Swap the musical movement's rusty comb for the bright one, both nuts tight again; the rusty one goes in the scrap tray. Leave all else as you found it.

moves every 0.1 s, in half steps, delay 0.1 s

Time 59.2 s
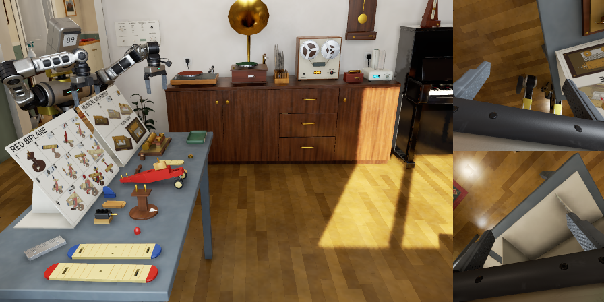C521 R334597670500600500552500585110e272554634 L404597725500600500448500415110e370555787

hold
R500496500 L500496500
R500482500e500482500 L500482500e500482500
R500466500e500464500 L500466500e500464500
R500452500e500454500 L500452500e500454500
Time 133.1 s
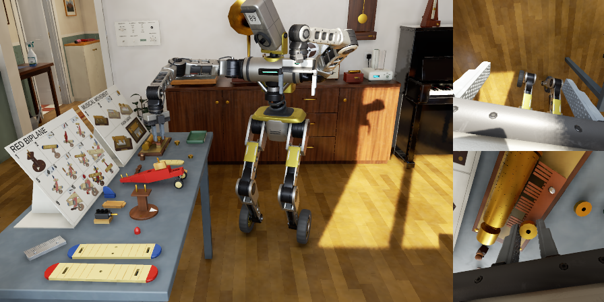C521 R417637647500600500570500572024e434566716 L564576594500600500407500536110e619534638

R502500501500376500500
R502500501500376500500e499502502
R502500501500376500500
R502500501502376501500
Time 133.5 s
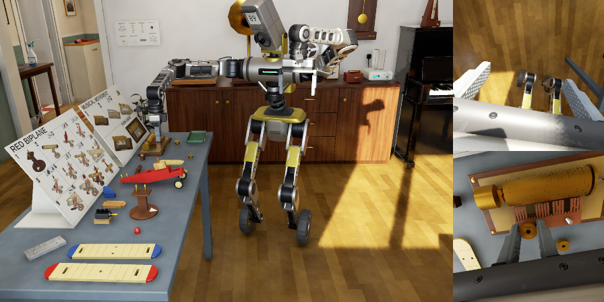C521 R417637647500600500499500600024e433568716 L564576594500600500407500536110e619534638

R502500501502376501500
R502500501500378500500
R502500501500378500500e500498497
R503500500502376501500
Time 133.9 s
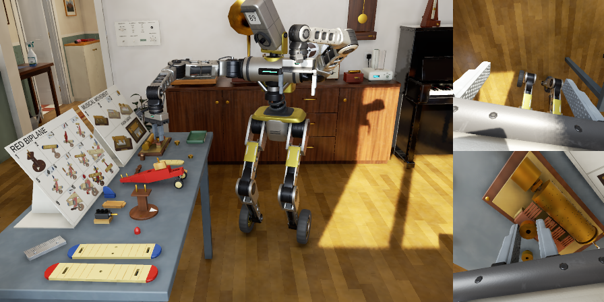C521 R417637647500600499415500553024e433569717 L564576594500600500407500536110e619534638

R503500500502376501500
R503500500500376500500
R503500500500376500500
R503500500502376501500
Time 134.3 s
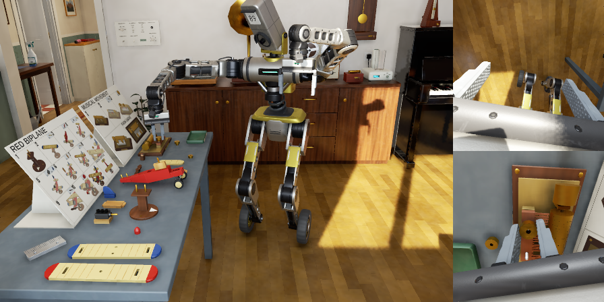C521 R417637647500600500406500467024e433569716 L564576594500600500407500536110e619534638

R503500500500376500500
R503500500500376500500e500498503
R503500500500376500500
R503500500500374500500
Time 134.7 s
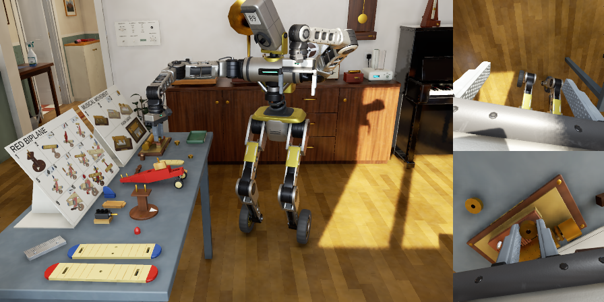C521 R417637647500600500467500406024e433570716 L564576594500600500407500536110e619534638

R503500500500376500500
R503498500500376500500
R503498500500376500500
R503498500502384501510
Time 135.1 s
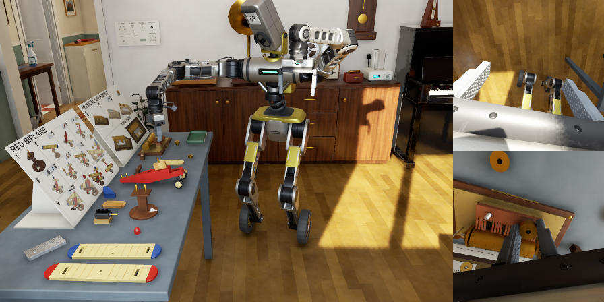C521 R417637647500600500554500416024e433571717 L564576594500600500407500536110e619534638

R503498500500426500508e500498500
R502500501500470500500
R499502502
R499502502500508500500
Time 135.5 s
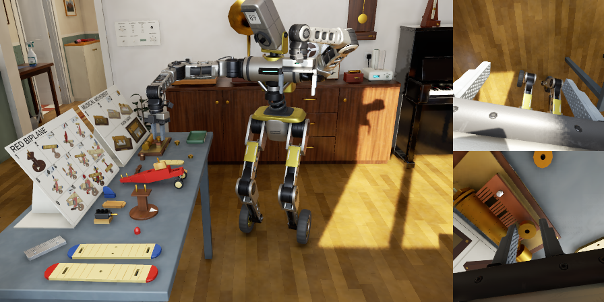C521 R417637647500600500590500456032e433571717 L564576594500600500407500536110e619534638

R500500500500550500500
R500498500500594500500
R500500500500616500500e501494498
R500500500500620500500
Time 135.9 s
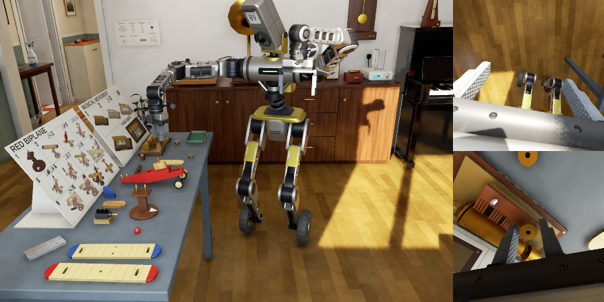C521 R417637647500600500569500428032e433571717 L564576594500600500407500536110e619534638

R501500498500620500500
R500500500500620500500
R500500500500622500500
R500500500498622499500e500494500
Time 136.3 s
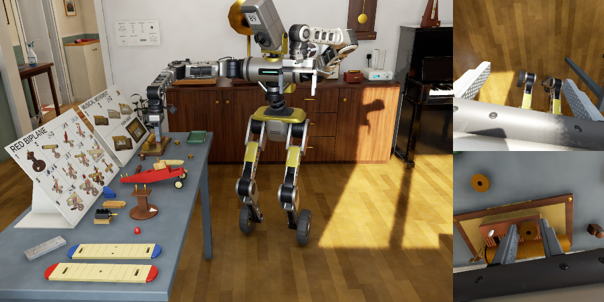C521 R417637647500600500488500401032e433570716 L564576594500600500407500536110e619534638

R500500500498620499500
R500498500500620500500
R500500500500620500500
R500500500500620500500
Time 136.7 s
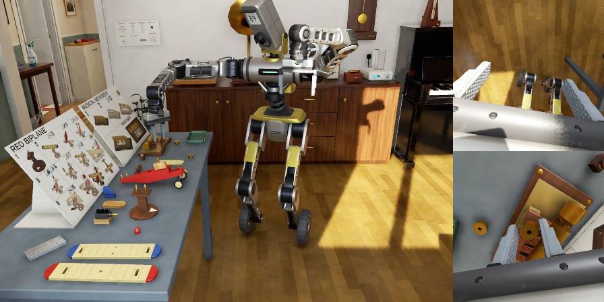C521 R417637647500600500415500447032e433569716 L564576594500600500407500536110e619534638

R500500500500622500500e501492498
R500500500500622500500
R500500500500620500500
R500500500500620500500
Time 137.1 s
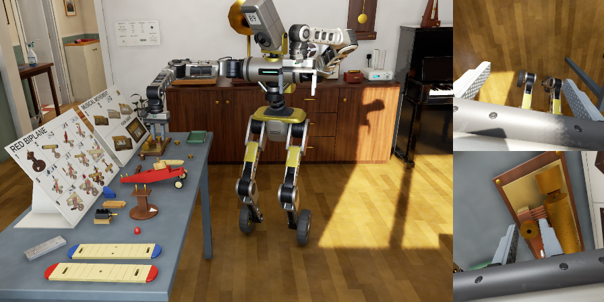C521 R417637647500600500406500533032e433568716 L564576594500600500407500536110e619534638

R500500500500620500500
R500500500500620500500e501492498
R500500500500622500500
R500500500500622500500
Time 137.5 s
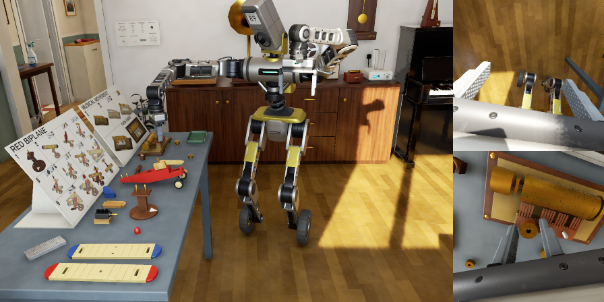C521 R417637647500600500466500594032e434568716 L564576594500600500407500536110e619534638

R500500500500620500500
R500500500500620500500
R500500500500620500500e502490497
R500500500500612500479
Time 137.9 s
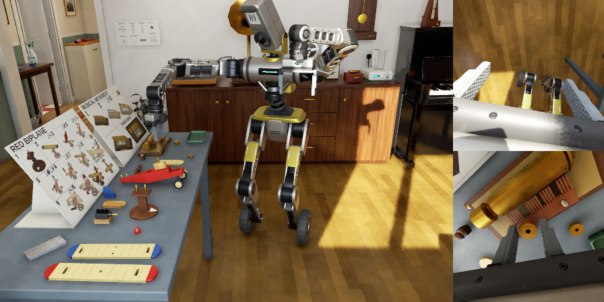C521 R417637647500600500552500585032e434567716 L564576594500600500407500536110e619534638

R500498500500572500500
R502500501
R502500501500504500500
hold
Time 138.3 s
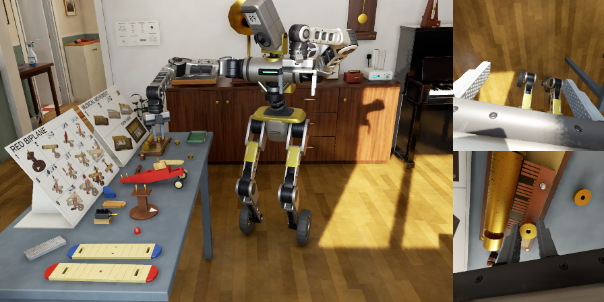C521 R417637647500600500589500546023e434566715 L564576594500600500407500536110e619534638

hold
R502500501500450500500
R502500501500402500500
R502500501500382500500
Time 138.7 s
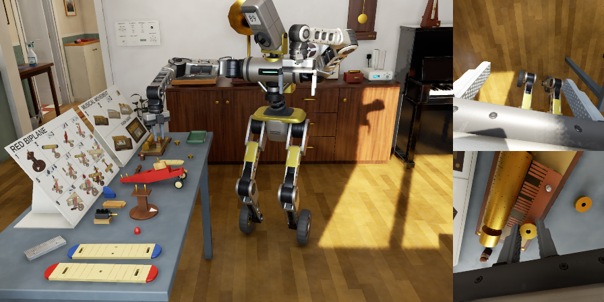C521 R417637647500600500576501565023e434566716 L564576594500600500407500536110e619534638

R502500501500380500500
R502500501500378500500
R502500501502378501500e500500497
R502500501502378501500
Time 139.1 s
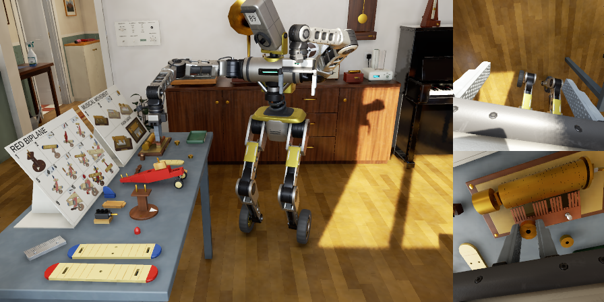C521 R417637647500600500498500600023e434568716 L564576594500600500407500536110e619534638

R502500501500378500500
R502500501502380501500
R500500500502380501500
R501500498500378500500
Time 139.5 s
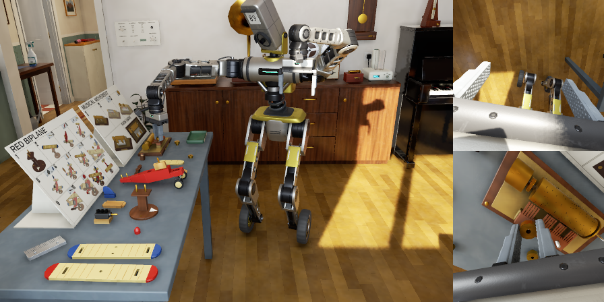C521 R417637647500600500422500563023e433568716 L564576594500600500407500536110e619534638

R503500500500378500500e500500497
R503500500502380501500
R503498500502380501500
R503498500500380500500
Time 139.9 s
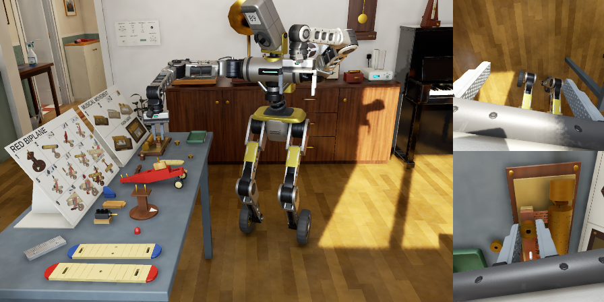C521 R417637647500600500402500479023e433569716 L564576594500600500407500536110e619534638

R503498500500382500500
R503498500500382500500
R503498500500380500500e500500497
R503498500500380500500
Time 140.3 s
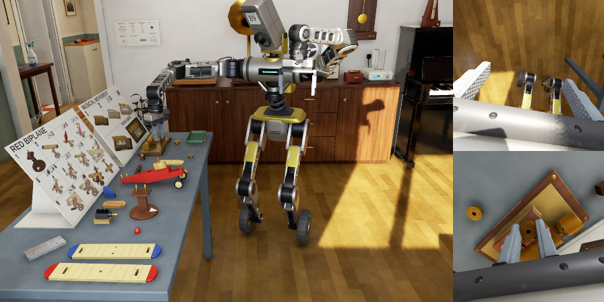C521 R417637647500600500444500417023e433570717 L564576594500600500407500536110e619534638

R503498500500380500500
R503498500502380501500
R503498500502380501500
R503496500500380500500e500498500
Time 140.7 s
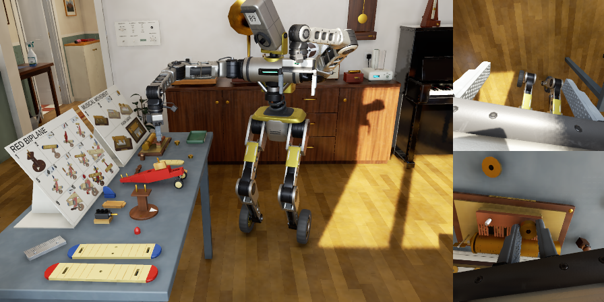C521 R417637647500600500539500408023e433570717 L564576594500600500407500536110e619534638

R502494501500388500500
R502496501500430500500
hold
R502500501501496498500
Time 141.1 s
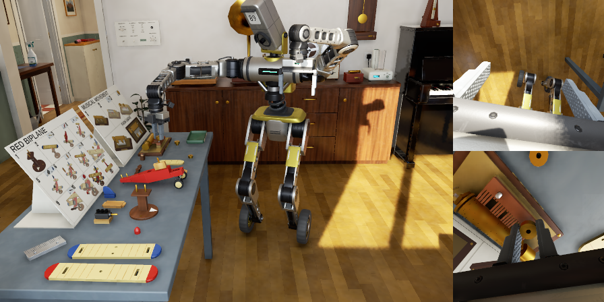C521 R417636647499600499587500450023e433570717 L564576594500600500407500536110e619534638

hold
hold
R502486501
R506474499500504500500
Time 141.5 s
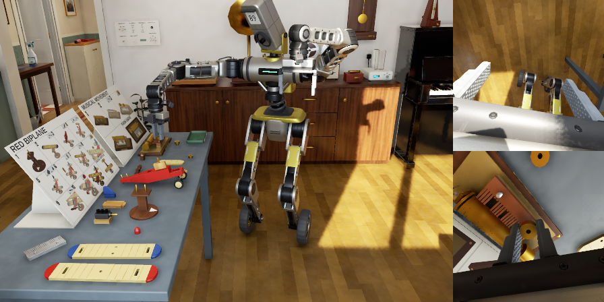C521 R417636647500600500587500451023e433570717 L564576594500600500407500536110e619534638

R530466498500516500500
R555472498500530500500
R572502496500536500500
R574538497500536500500
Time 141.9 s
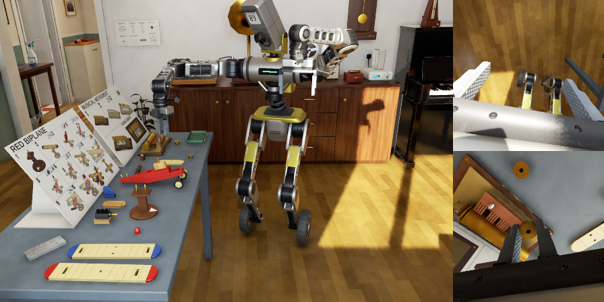C521 R425630647499600500579500438023e433568718 L564576594500600500407500536110e619534638

R552566498501536498500e503514487
R526576500501538498500
R508560499498538499500
R501538498497534500500
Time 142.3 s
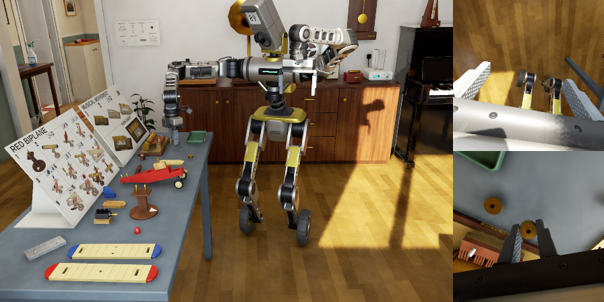C521 R435644647500600501559501419023e433571716 L564576594500600500407500536110e619534638

R498520499500522500500
R500510500
R499504502500500500500
R499502502
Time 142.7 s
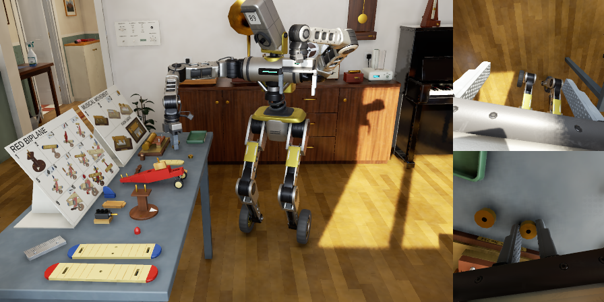C521 R434648646500600500548500412023e433573716 L564576594500600500407500536110e619534638

hold
hold
R500502500500500500515
hold
hold
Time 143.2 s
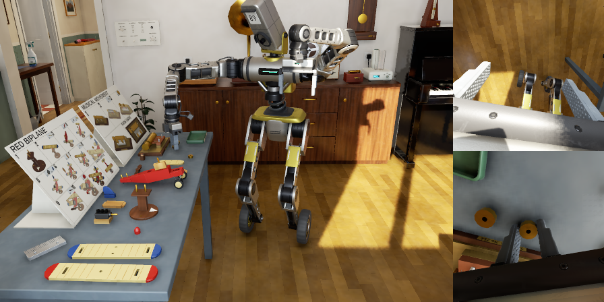C521 R434648646500600500548500412038e433573716 L564576594500600500407500536110e619534638

hold
R499482502
R496452502
R476430511500516500500
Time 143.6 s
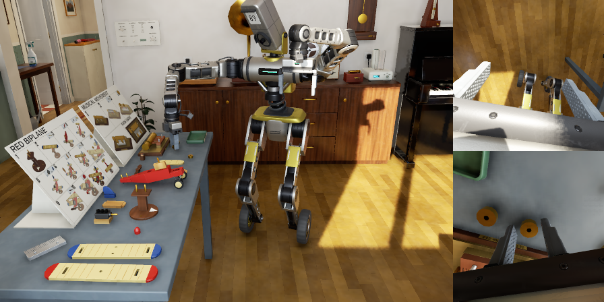C521 R434645647500600500548500412038e433573716 L564576594500600500407500536110e619534638

R441428527500546500500
R422448538500566500540
R426476536500572500540
R450494525500558500540
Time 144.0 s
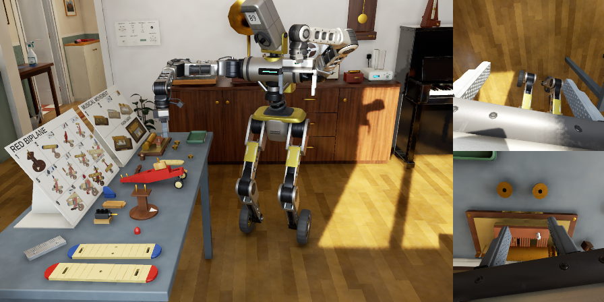C521 R422633652500600500515500401071e431569723 L564576594500600500407500536110e619534638

R479500511500528500532
hold
R500500500
hold
R500500500500500500500
hold
